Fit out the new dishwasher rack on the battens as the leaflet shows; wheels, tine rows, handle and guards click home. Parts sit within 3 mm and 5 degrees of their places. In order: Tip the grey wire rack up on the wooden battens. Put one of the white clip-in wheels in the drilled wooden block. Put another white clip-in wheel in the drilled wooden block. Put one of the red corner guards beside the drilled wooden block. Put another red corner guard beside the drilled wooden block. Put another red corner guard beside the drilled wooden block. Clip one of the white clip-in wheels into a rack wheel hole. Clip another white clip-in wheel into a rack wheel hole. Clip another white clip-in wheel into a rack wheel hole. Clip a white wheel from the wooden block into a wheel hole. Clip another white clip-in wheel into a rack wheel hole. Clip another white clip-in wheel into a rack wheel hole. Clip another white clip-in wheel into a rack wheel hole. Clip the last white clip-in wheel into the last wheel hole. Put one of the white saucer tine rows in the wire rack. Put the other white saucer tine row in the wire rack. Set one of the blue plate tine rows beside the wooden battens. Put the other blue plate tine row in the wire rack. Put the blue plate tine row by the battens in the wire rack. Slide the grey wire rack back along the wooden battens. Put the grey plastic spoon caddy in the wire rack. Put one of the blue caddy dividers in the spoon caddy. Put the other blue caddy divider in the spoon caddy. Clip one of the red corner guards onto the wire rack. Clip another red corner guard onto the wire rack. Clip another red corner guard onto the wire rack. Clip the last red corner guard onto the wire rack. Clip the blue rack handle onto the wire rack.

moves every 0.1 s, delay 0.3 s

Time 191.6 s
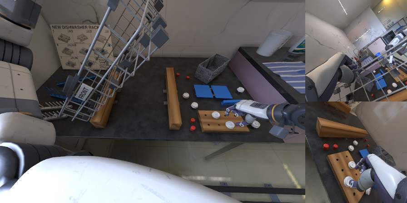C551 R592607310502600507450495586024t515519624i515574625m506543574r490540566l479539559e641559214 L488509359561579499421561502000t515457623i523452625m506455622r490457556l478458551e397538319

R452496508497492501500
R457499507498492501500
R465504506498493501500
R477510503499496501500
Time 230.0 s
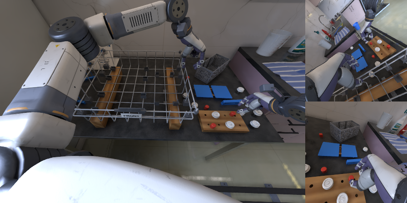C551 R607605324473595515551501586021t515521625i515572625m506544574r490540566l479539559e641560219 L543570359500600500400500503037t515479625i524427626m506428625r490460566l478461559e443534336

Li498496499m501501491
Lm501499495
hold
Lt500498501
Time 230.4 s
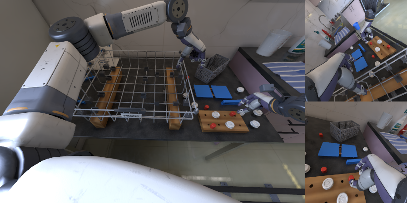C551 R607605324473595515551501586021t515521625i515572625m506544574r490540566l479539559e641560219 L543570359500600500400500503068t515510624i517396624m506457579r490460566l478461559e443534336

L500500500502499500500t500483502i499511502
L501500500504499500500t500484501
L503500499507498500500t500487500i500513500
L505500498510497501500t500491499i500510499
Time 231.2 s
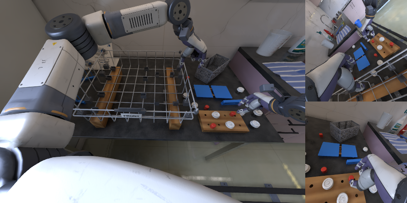C551 R607605324473595515551501586021t515521625i515572625m506544574r490540566l479539559e641560219 L544570359499600510400499499045t515494624i515411625m507456574r490460566l478461559e442532335

L507501497515496502500t501481498i501519498m500500497r500500498l501499498
L506500497514496501500t501492499i501509499m500500499r501500500l501500500
L504501498511497501500t500505500i500496500m500500501r500500501
L503500499508498501500
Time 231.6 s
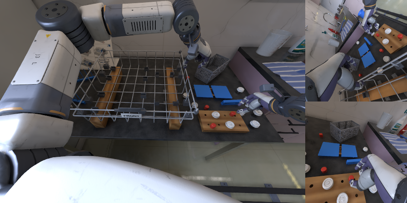C551 R607605324473595515551501586021t515521625i515572625m506544574r490540566l479539559e641560219 L547570358495595531400497492034t515487624i515419625m507456574r490460566l478461559e444525333

L502501499l500500501
L501500500501499500500
hold
hold
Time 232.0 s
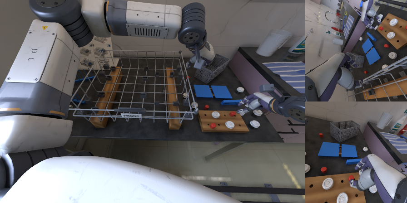C551 R607605324473595515551501586021t515521625i515572625m506544574r490540566l479539559e641560219 L549570358491588546401497487030t515484624i515422625m507456574r490460566l479461559e447520332

R500500501
B501499496
B501497485
B501494471
B503491457
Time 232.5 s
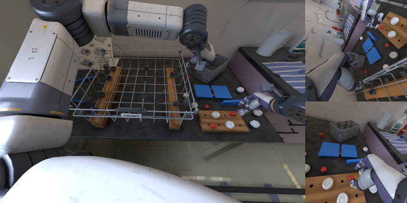C551 R607605325473595515551501586021t515521625i515572625m506544574r490540566l479539559e641560219 L549570358491588547401497486034t515487624i515420625m507456575r490460566l479461560e447520331

B504488445
R501501500500500500500 B505486436
L501500500 B506486431
B507486429
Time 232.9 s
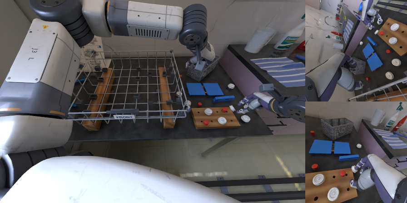C551 R607605325474595515552501586021t515521625i515572625m506544574r490540566l479539559e641560220 L549570358491588547401498486034t515487624i515420625m507456575r490460566l479461560e447520332

B507486430
B507487433
B508489441
B507491450
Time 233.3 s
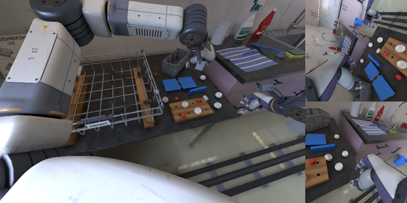C551 R607605325474595515552501586021t515521625i515572625m506544574r490540566l479539559e641560219 L549570358491588547401497486034t515487624i515420625m507456575r490460566l479461560e447520332

B505494462
B503497476
hold
hold
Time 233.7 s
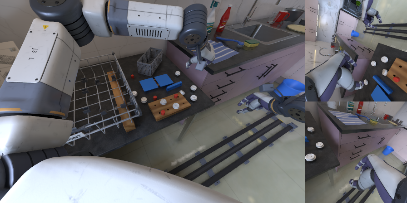C551 R607605325473595515552501586021t515521625i515572625m506544574r490540566l479539559e640560219 L549570358491588547401497486034t515487624i515420625m507456575r490460566l479461560e447520331

hold
hold
hold
L502506499502499500500
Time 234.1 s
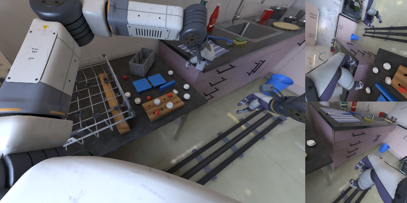C551 R607605325473595515552501586021t515521625i515572625m506544574r490540566l479539559e640560220 L549570358491588547401497486034t515487624i515420625m507456575r490460566l479461560e447520331

L502513499505499501500
L504523498508498501500
L507532497512497501500
L509538497514496501500
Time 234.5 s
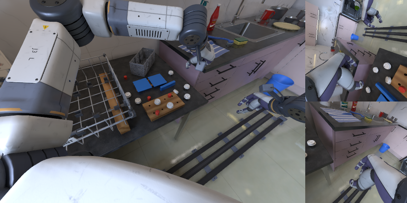C551 R607605325474595515552501586021t515521625i515572625m506544574r490540566l479539559e641560220 L549571358491587548401498485034t515487624i515420625m507456575r490460566l479461560e447520332

L509541497515496502500e528516503
L508540497513497501500e527518502
L507535497511498501500e523520502
L504529498507498501500e516519502
